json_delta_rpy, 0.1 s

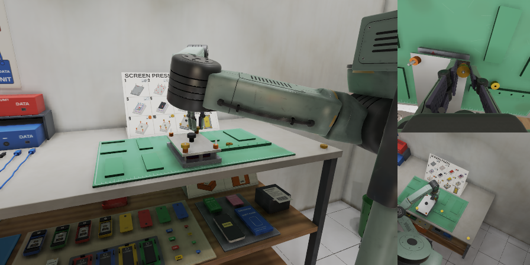R 701 199 84, 0 0 -100, 17 -98 0, 23. Base. Camera -40 462 284, 90 -33 -28, -34 -94 1

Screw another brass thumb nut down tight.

{"arm": {"rotation": {"roll": -0.1, "pitch": -0.4, "yaw": -4.6}, "grip": 0.32}}
